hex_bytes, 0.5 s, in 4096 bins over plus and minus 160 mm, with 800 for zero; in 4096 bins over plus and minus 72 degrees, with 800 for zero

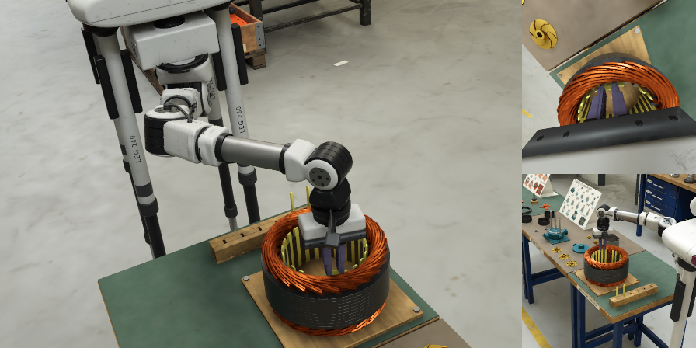R 54 768 847, 0 100 0, -99 0 -16, 12. Base. Camera 1725, -6 54 84, 99 11 0

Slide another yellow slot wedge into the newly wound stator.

801803804800800800C13800800800
